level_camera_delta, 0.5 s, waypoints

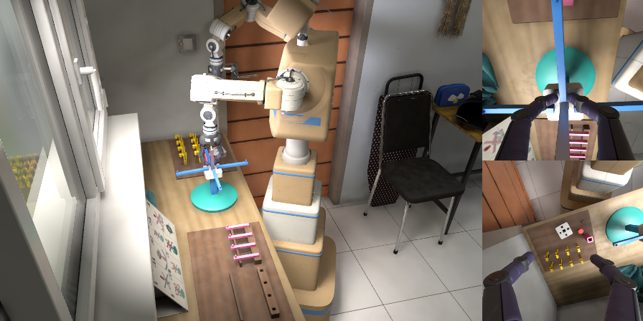R -115 827 1768, 0 100 0, -10 0 -100, 90, tips 0 -53 146, 0 53 147. L -136 1002 1445, -2 100 -8, 97 4 24, 14, tips 0 16 145, 0 -15 146. Base. Camera 1177, 0 57 82, 100 1 0

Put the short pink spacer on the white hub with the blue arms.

R500500500500500500501t500500500i500500500 L495456504501488501513t500506501i500493501 B500500500
